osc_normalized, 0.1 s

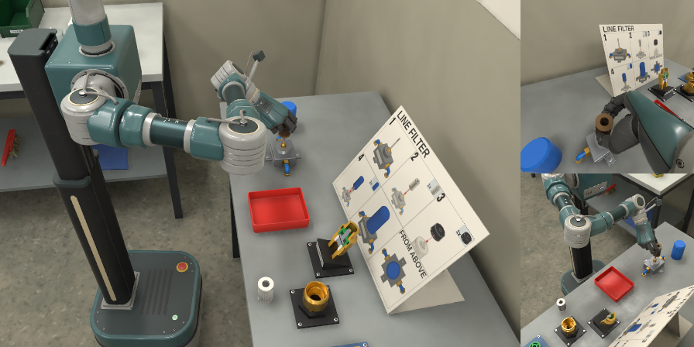R 502 87 138, 33 40 -85, 77 -64 0, 29, tips 15 24 124, 24 68 125, 6 67 125, -9 40 60, -21 40 54. Base. Camera 425 -958 968, 1 71 -70, 100 0 1

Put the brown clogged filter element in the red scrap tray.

[-0.005, -0.072, 0.079, 0.001, 0.000, -0.062, 0.71, -0.003, -0.020, 0.007, -0.001, 0.015, 0.008, 0.001, 0.010, 0.008, 0.000, 0.000, 0.000, -0.001, 0.003, -0.006, 0.000, 0.000, 0.000]
